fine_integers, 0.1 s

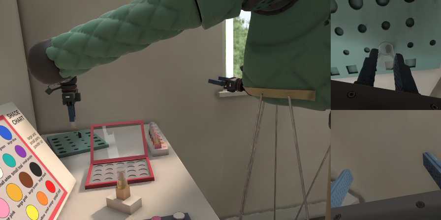R 509 -448 1004, 99 -2 17, -2 -100 1, 110. L 930 165 891, 1 0 -100, 71 -70 0, 25. Base. Camera -110 883 1155, 57 -79 -20, -82 -58 -5
50932,-44834,100412,20072,-51,23863,11000,92956,16543,89142,-28958,-12156,-109,2497,0,0,0

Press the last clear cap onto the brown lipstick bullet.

50977,-44847,100397,20076,-60,23857,11000,88457,13707,89816,-28956,-12161,53,1695,3,-7,2
